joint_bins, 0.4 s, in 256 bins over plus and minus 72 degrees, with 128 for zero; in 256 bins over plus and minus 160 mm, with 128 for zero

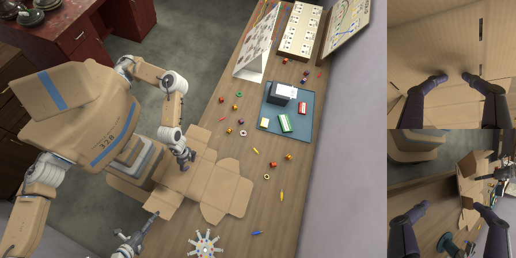R joints 114 63 -114 97 -48 41 62, 426 -271 906, 8 70 -71, 21 68 70, 88, tips 0 -53 146, 0 52 147. L joints 110 -6 -114 81 -64 8 77, 453 33 817, 22 -4 -98, 18 98 0, 26, tips 0 28 144, 0 -14 141. Torso joints 391. Base. Camera 604 -187 1785, -20 39 -90, 91 41 -3

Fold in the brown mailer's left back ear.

151 108 125 142 109 112 131 180 128 128 128 128 128 128 133 140 133 136 127 131 128 183 128 154 130 128 93 133 128 128 128 128
